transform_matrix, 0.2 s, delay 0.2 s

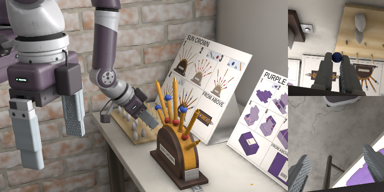R 333 -104 1074, 0 0 -100, 0 100 0, 94. L 226 518 831, 44 46 -77, -66 75 7, 17. Base. Camera 653 -516 1317, -37 86 -34, 92 38 -5
right matrix: -1.000 0.000 -0.002 0.333 0.000 1.000 -0.002 -0.104 0.002 -0.002 -1.000 1.074; gripper: 0.094
left matrix: -0.609 -0.657 0.445 0.226 -0.473 0.751 0.461 0.518 -0.637 0.070 -0.768 0.831; gripper: 0.017
base: 0.000 0.000 0.000

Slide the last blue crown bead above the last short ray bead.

right matrix: -1.000 0.000 -0.001 0.334 0.000 1.000 0.000 -0.104 0.001 0.000 -1.000 1.074
left matrix: -0.697 -0.635 0.332 0.235 -0.378 0.719 0.583 0.430 -0.609 0.281 -0.741 0.850; gripper: 0.013
